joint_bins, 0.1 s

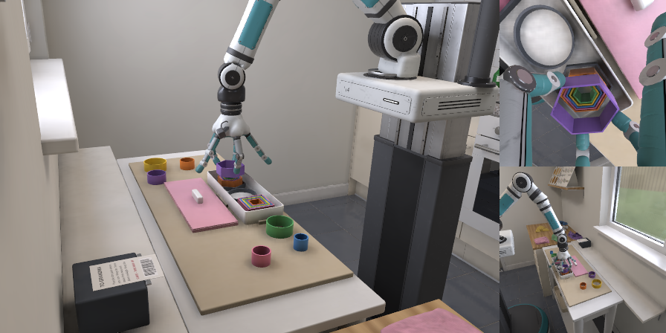R joints 17 39 118 0 23 74, 489 -131 85, 0 0 -100, -2 -100 0, 75, tips 0 -46 147, 105 -34 136, 27 37 146, -27 36 147, -104 -34 136. Torso joints 776. Base. Camera 931 947 496, -40 -85 -34, -91 41 2

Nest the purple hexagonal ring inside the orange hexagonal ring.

128 129 127 128 127 128 115 128 128 128 128 128 128 128 128 128 128 128 128 128 128 128 128 128 128 128
